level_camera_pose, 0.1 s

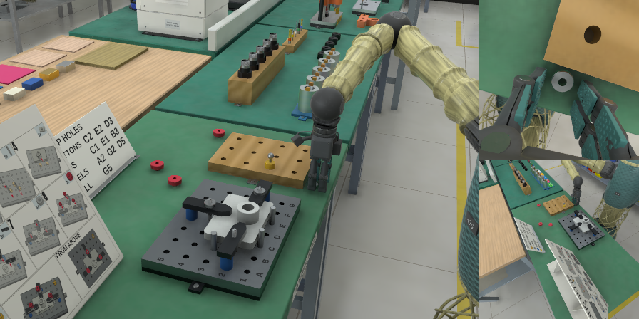R 246 792 1334, 1 100 1, 28 -1 96, 44. Base. Camera 815, 1 48 88, 100 -3 0
R562698584501600501528499596044 B500500500

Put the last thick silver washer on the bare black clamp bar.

R562699584501600500529499596044
